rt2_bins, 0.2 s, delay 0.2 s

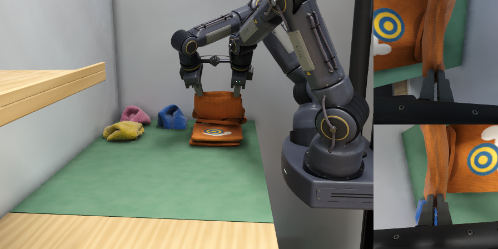R 462 -178 951, -16 -57 -81, 6 81 -58, 4. L 329 -167 952, 8 -58 -81, -6 -81 58, 5. Base. Camera 333 1224 1192, 12 -96 -25, -99 -12 -2

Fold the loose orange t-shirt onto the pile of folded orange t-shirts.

0 128 136 121 125 129 130 251 128 135 121 125 129 129 250 128 128 128
